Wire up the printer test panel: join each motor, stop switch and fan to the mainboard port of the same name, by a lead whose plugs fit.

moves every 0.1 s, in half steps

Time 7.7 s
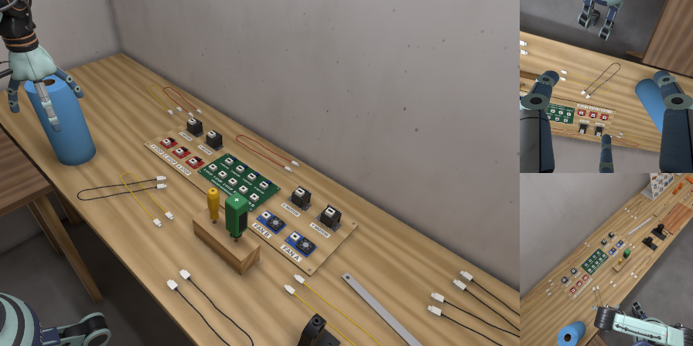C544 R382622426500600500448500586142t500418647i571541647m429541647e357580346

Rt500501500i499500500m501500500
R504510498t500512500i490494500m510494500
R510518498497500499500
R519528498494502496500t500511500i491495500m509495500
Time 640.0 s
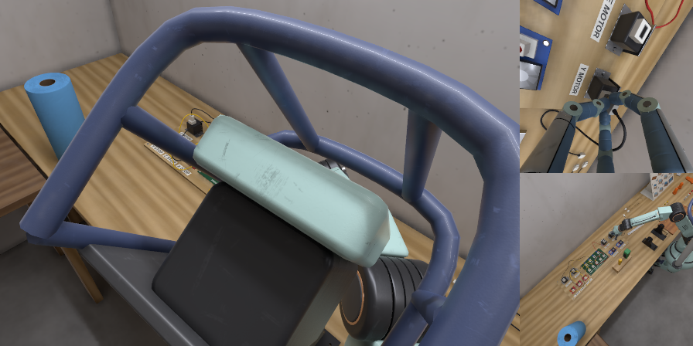C544 R556688409525588540567454559005t500498643i514505645m485506644e544605301

hold
R501508502
hold
R501508502497500503500
R503508505491500509500
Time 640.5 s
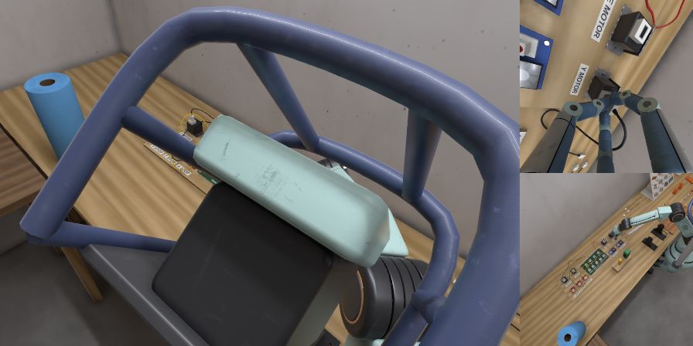C544 R556688409524589539567456560005t500498643i514505645m485506644e544605302

R504508505488500512500
R501512502500500500500
R497514499512500488500
R498510501502500499500i475495485
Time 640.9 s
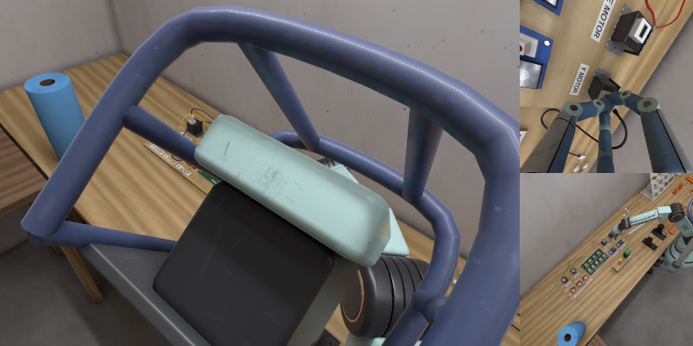C544 R557688409525589539567455559005t500498643i514505645m485505644e544605302

R503508505486500513500
R502510504495500504500
R497514499512500488500
R497512497507500492500
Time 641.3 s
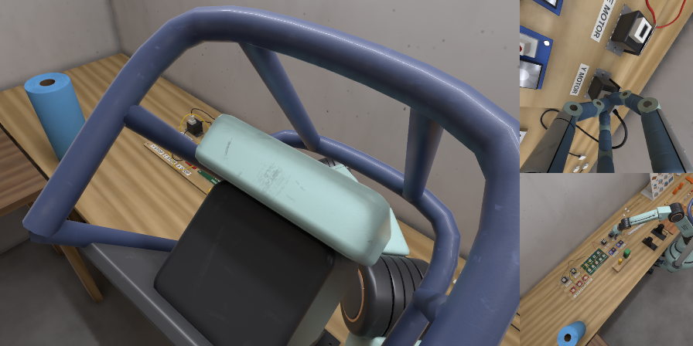C544 R557688409525588539567455559005t500498643i514505644m485506644e544605302

R499508503495500504500
hold
R501508502497500503500
hold
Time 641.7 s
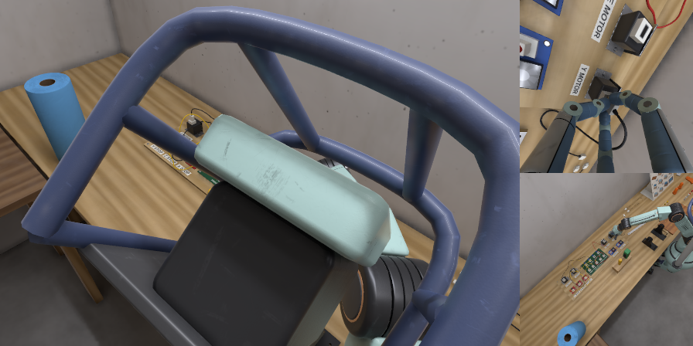C544 R557689409523590538568457560005t500498643i514505644m485505644e544606302

hold
R499508503500500500500
R498510501505500496500
R497512499507500492500
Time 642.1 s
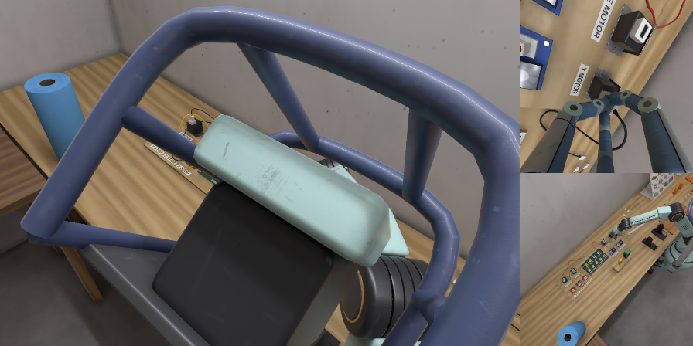C544 R557689409524589539567455559005t500498643i514505644m485505644e544605302

R501510502495500503500i474495485
R503508505484500514500
R502510504495500504500
R497514499511500490500
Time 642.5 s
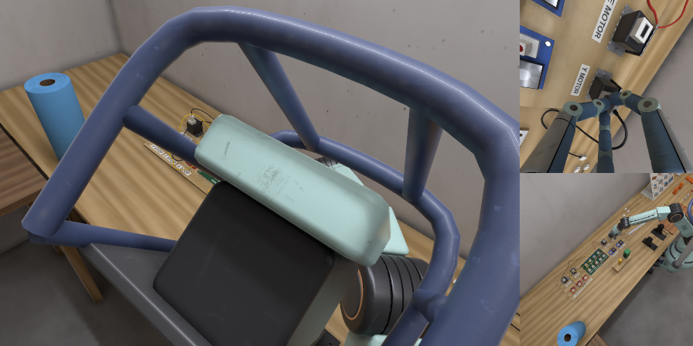C544 R557689409523590537568458560005t500498643i513505644m485505644e544606303

R498510501502500499500
R503508505486498513500t500502499
R503510505491498509500
R498512501505500496500
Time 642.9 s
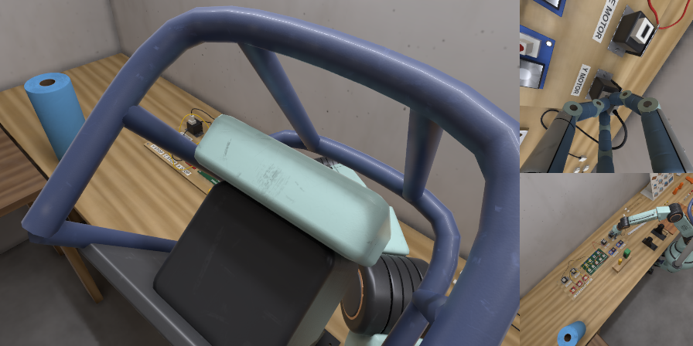C544 R557689409521591535568461562005t500498643i513505644m485505644e545607303

Rm526492484
hold
hold
hold
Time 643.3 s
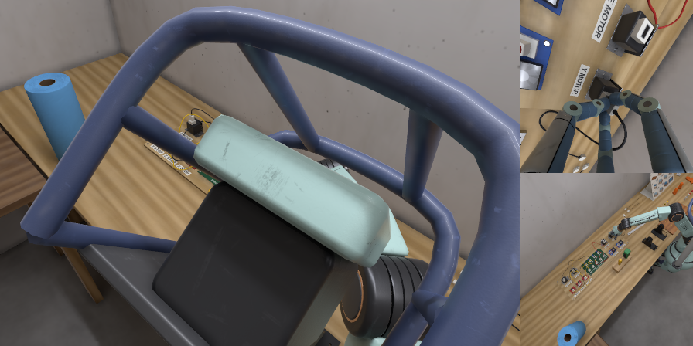C544 R557689409524589538567457560005t500498643i513505644m485506644e544606302

R501512502495500504500
R502514504492500506500
R501514502496500502500m526491484
R498514501503500497500
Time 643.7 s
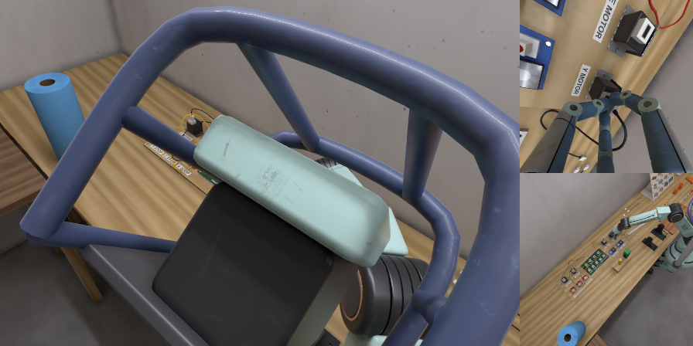C544 R557689409523590537568458561005t500498643i513505644m485506644e544607303

R498508501505500497500
R498502501502500499500
R500498500
R500496500
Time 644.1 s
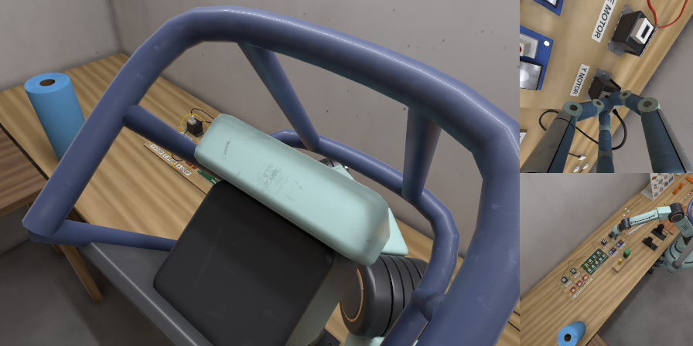C544 R557689409524590538567457560005t500498644i513505644m485505644e544606302

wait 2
Ri482493490m520492489
Rt500501500i493499497m507498497
Rt500499500i501501500m499501500
Rt500497500i502502500m497502500
Rt500495500i504503500m496503500
Rt500483501i508507501m492507501
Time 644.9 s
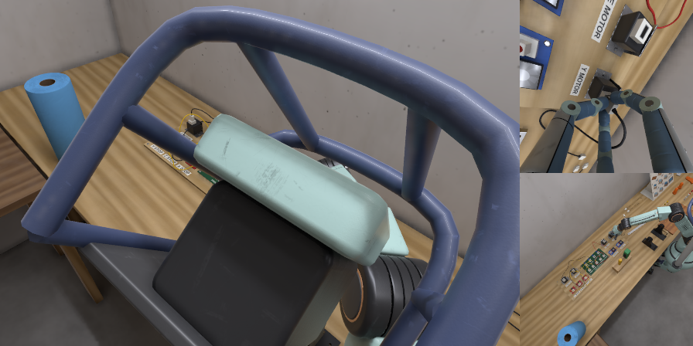C544 R557688409524590538567457560012t500495644i516506645m482506645e544606302

Rt500484502i508507501m493507501
Ri503504502m498504502
Rt500495501i498500501m503500501
R500502500
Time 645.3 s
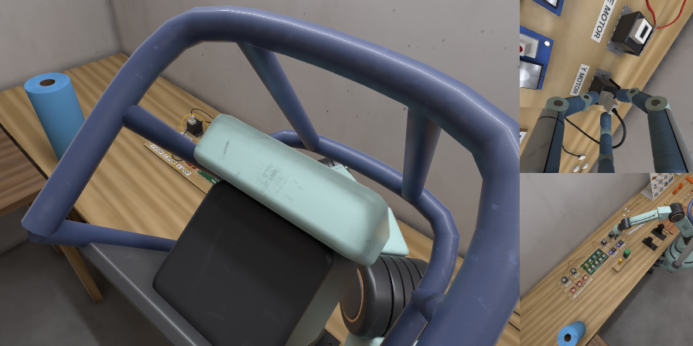C544 R557688409524590538567457560032t500479646i522512647m477512647e544606302

hold
Ri499500500
R499498498m501500500
R492480488t500499500
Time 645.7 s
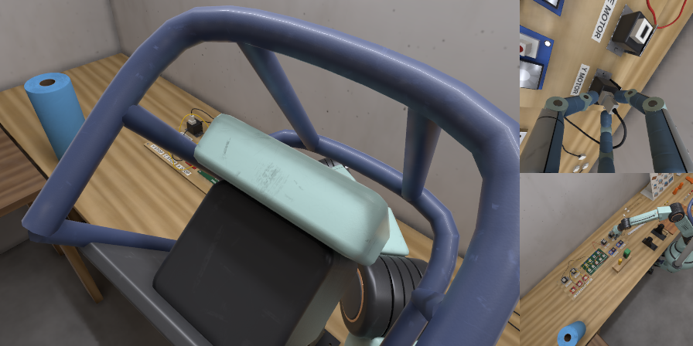C544 R556688408524590538567457560028t500478646i519511647m480511647e544606302

R488458475501500502500
R496430462505508511500
R511414457506518522500
R533412458507526525500
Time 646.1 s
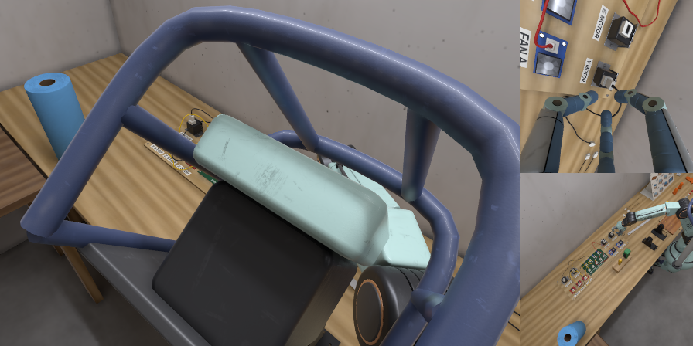C544 R557673401518590539576462552029t500477646i519511647m481511647e545598292

R549418462507528525500
R557418465509528524500
R560416468511528524500i501501500m499501500
R562420467511526524500
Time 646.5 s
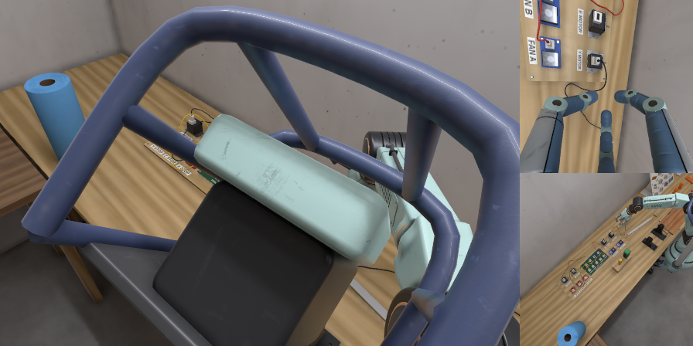C544 R569655393510590543591475532029t500477646i520511647m480511647e550592281

R565424465511526524500
R573440462510528522500
R582458458506530522500
R585476456504530522500
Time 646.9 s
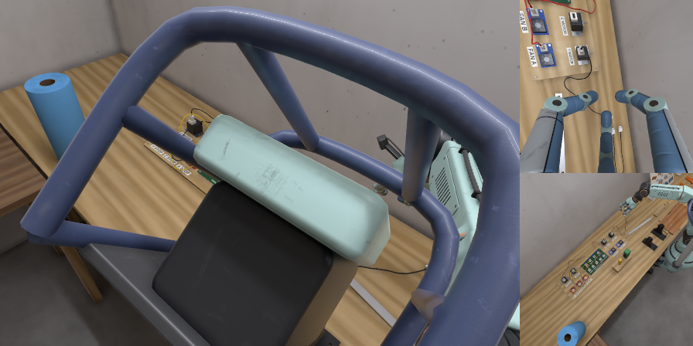C544 R585643385504588547599490511030t500477646i520512647m480512647e553588273

R587490455501530522500
R586498453501530522500
R589500454502530523500
R589502454504530522500
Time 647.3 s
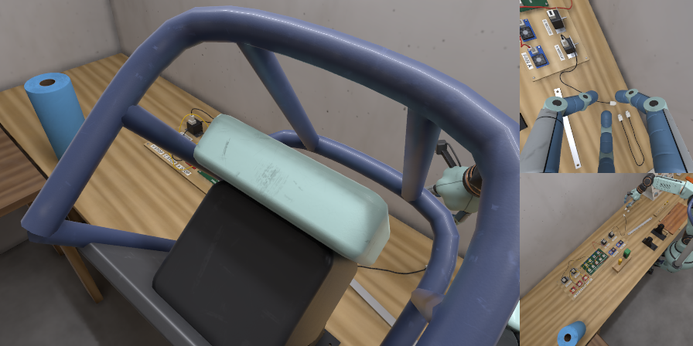C544 R604642375499587548599508488030t500477646i520512647m480512647e558588271

R589502454504530522500
R588504452506528522500
R588512452506528522500
R582530458503526525500
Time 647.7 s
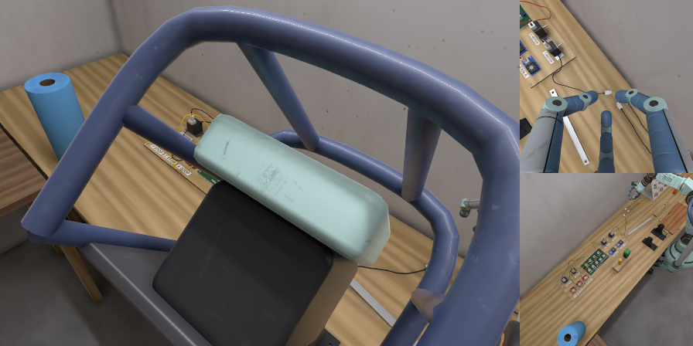C544 R623644365495585552591525468030t500477646i520512647m480512647e564590270

R570550465502524528500
R556568474501520530500
R543578478500518533500
R535582481503516534500
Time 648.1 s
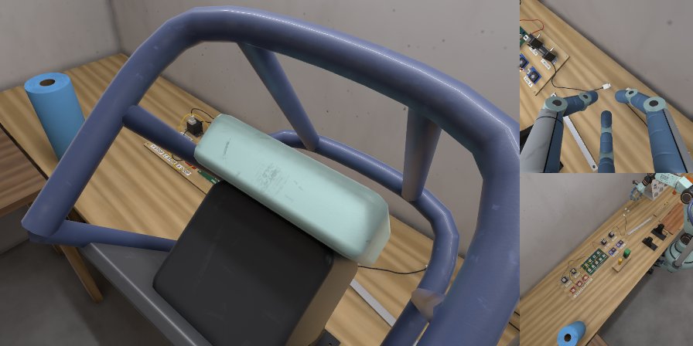C544 R634659359483582555577546456030t500477646i520512647m480512647e575596272

R532584483503516534500
R532584483503516534500
R531582486504516533500
R531584486506516532500
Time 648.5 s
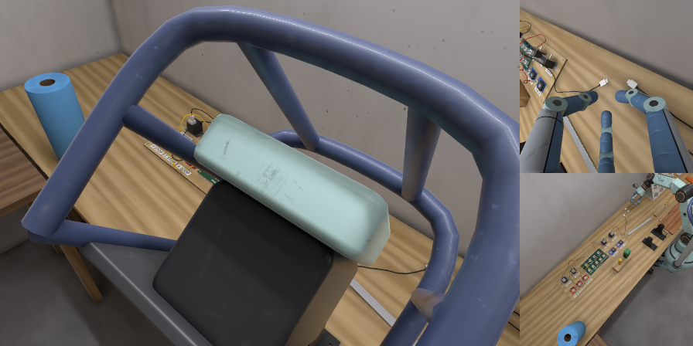C544 R641677356469574560557565449030t500477646i520512647m480512647e587605275

R527584487506514532500
R521586493507514534500
R513588500506514532500
R504574505503508521500
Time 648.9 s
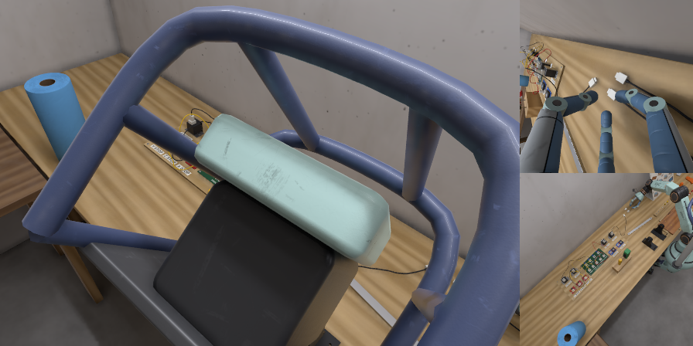C544 R644695355459563566534578447030t500477646i520512647m480512647e599617277

R497554508502502508500
R496528506
R497512503
R498502501500502500500
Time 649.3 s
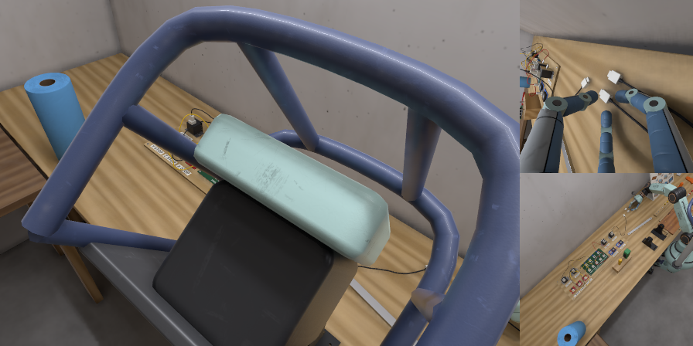C544 R644701356458562567533579448030t500477646i520512647m480512647e601622279

hold
hold
hold
R498502501
R495502504500498500500
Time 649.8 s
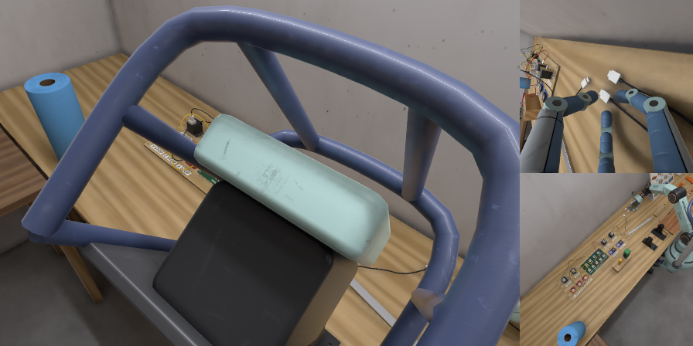C544 R643701357458562567532579447030t500477646i520512647m480512647e601621279

R493502508
R493504508
R493504508
R493504508
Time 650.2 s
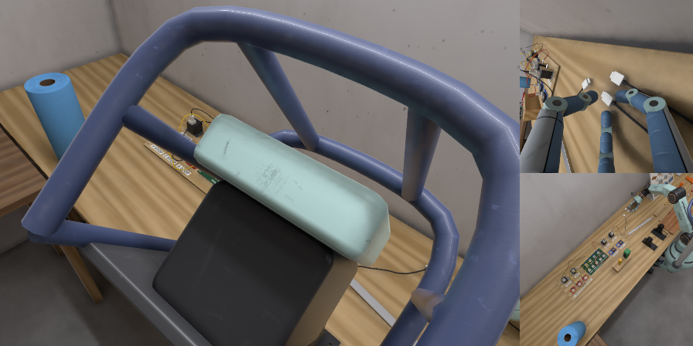C544 R642701358458562567533579448030t500477646i520512647m480512647e601622280

R493504508
R493504508
R493504508500498500500
R493504508
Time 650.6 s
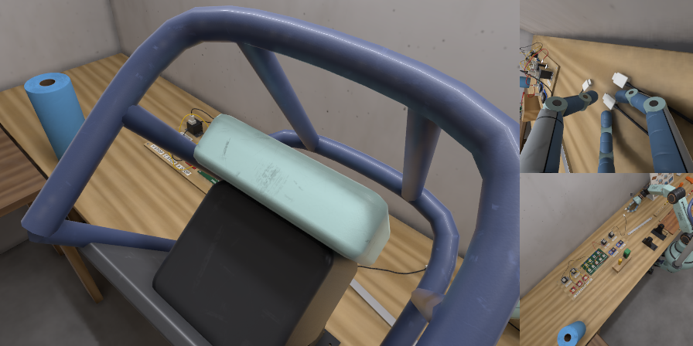C544 R640702360457562566533579448030t500477646i520512647m480512647e600622280

R493504508
R493504508
R494504507
R499506503
